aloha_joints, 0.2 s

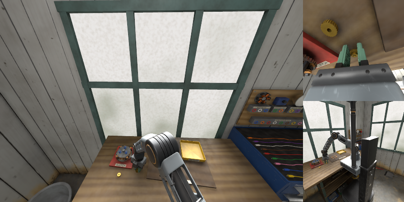R joints -33 50 93 11 40 -129, 452 280 15, -12 7 -99, -45 -89 -1, 22. Torso joints 574. Base. Camera 31 170 771, 89 3 -46, 4 -100 0
[-0.573, 0.877, 1.628, 0.187, 0.707, -2.247, 0.23, 0.574, 0.000, 0.000, 0.000]

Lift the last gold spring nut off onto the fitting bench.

[-0.591, 0.845, 1.654, 0.125, 0.685, -2.181, 0.00, 0.574, 0.000, 0.000, 0.000]
